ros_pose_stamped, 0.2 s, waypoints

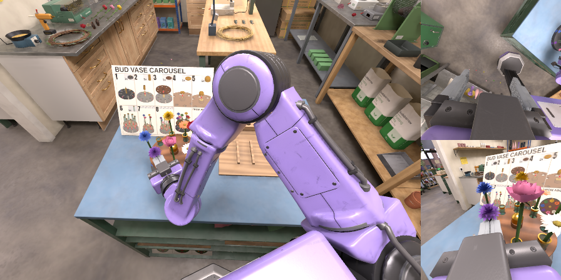R 508 0 143, 97 16 -17, 17 -98 5, 5. L 374 453 443, 0 0 -100, 0 -100 0, 94. Base. Head -23 50. Camera 122 -30 635, 60 -25 -76, -38 -92 0
right_pose: {position: {x: 0.5077, y: -0.0001, z: 0.1432}, orientation: {x: -0.761, y: -0.081, z: -0.643, w: 0.034}}
right_gripper: {position: 0.0051}
left_pose: {position: {x: 0.3745, y: 0.4528, z: 0.4425}, orientation: {x: -1.000, y: 0.000, z: 0.000, w: 0.000}}
left_gripper: {position: 0.0940}
base: {forward: 0.0000, left: 0.0000, turn_left: 0.000}
head: {pan: -0.393, tilt: 0.867}

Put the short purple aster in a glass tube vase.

right_pose: {position: {x: 0.5079, y: -0.0005, z: 0.1348}, orientation: {x: -0.764, y: -0.079, z: -0.640, w: 0.037}}
right_gripper: {position: 0.0062}
left_pose: {position: {x: 0.3742, y: 0.4529, z: 0.4426}, orientation: {x: -1.000, y: 0.000, z: 0.000, w: 0.000}}
